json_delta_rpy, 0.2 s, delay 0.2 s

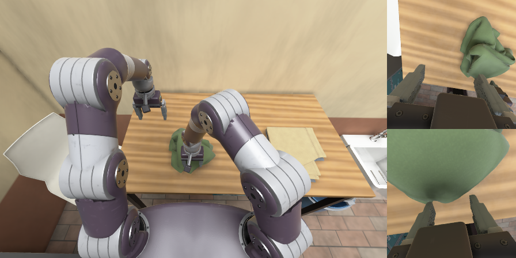R 367 10 870, -1 0 -100, 0 -100 0, 65. L 494 181 1063, 0 0 -100, 0 -100 0, 94. Base. Camera 17 2 1605, 60 1 -80, 1 -100 0

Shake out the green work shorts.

{"right": {"position": {"x": 0.0, "y": 1.2, "z": -15.5}}}
